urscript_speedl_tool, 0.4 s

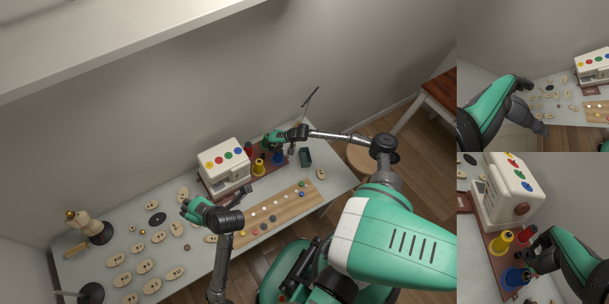R 176 1327 743, -5 100 1, -92 -5 39, 7, tips 14 34 124, 16 66 125, 7 45 63, -10 42 56, -22 42 51. L -101 890 270, 0 100 0, 79 0 -61, 96, tips 15 12 123, 21 -106 124, 4 -106 125, -13 -107 122, -28 -104 102. Base. Camera 1507, -3 88 48, 100 4 0

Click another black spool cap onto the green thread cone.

speedl(in_tool([-0.179, 0.102, 0.002, 0.02, -0.14, -0.24]), a=5) # right
rq_move(255) # right
set_thumb([0.000, 0.000, 0.000]) # right
set_index([0.000, 0.000, 0.000]) # right
set_middle([0.000, 0.000, 0.000]) # right
set_ring([0.000, 0.000, 0.000]) # right
set_little([0.000, 0.000, 0.000]) # right
speedl(in_tool([0.000, 0.000, 0.000, 0.00, 0.00, 0.00]), a=5) # left
rq_move(0) # left
set_thumb([0.000, 0.000, 0.000]) # left
set_index([0.000, 0.000, 0.000]) # left
set_middle([0.000, 0.000, 0.000]) # left
set_ring([0.000, 0.000, 0.000]) # left
set_little([0.000, 0.000, 0.000]) # left
set_base([0.000, 0.000, 0.000])
